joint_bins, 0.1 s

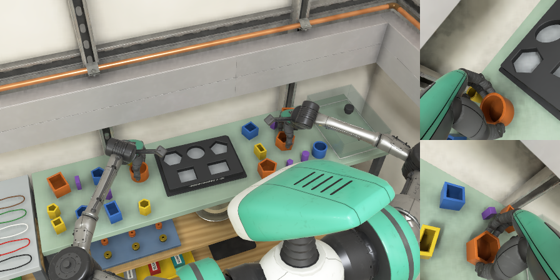R joints 100 61 -80 107 -124 76 -118, 611 -261 854, 0 0 -100, 97 -24 0, 49, tips 15 13 124, 24 78 125, 6 78 125, -10 41 57, -21 40 52. L joints 93 53 -70 92 71 -64 18, 652 213 856, 0 0 -100, -94 35 0, 50, tips 15 -12 124, 24 -77 125, 6 -78 125, -10 -40 66, -21 -39 59. Torso joints 133. Base. Camera -303 346 1975, 64 -24 -73, -36 -93 0

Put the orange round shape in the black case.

128 128 128 128 128 128 128 91 128 128 128 128 128 128 128 128 128 128 128 128 128 128 128 128 128 128 128 128 127 128 88 128 125 127 127 130 128 128 130 127 128 128 128 129 128 127 128 128 128 128
